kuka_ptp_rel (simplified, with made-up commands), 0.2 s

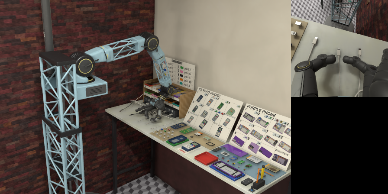R joints 3 74 9 81 -8 63 -95, 615 35 31, -61 0 -79, -18 97 14, 18, tips 0 -22 158, 30 125 156, 0 19 160, -30 125 157. Torso joints 764. Camera -784 -1841 1063, 55 76 -34, 81 -58 1

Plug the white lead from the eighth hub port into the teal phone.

PTP_REL {A1 -0.22, A2 0.04, A3 -0.11, A4 0.43, A5 -0.32, A6 -0.65, A7 -0.04}
GRIP(18.3)
